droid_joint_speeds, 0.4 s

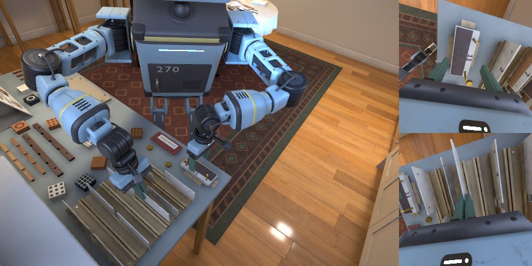R joints 122 33 -112 86 -82 52 6, 603 -144 89, 20 28 -94, 70 -71 -6, 2. L joints 111 23 -98 102 82 -78 -56, 473 50 71, 5 -5 -100, 69 -72 7, 73. Torso joints 423. Base. Camera 993 -70 767, -69 14 -71, 12 99 8

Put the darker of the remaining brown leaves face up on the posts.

[-0.20, 0.15, 0.39, 0.03, 0.79, 0.21, -0.24, 1.00, -0.01, 0.30, 0.13, 0.57, -0.76, 0.60, 0.45, 0.34, -0.001, 0.000, 0.000, 0.000]
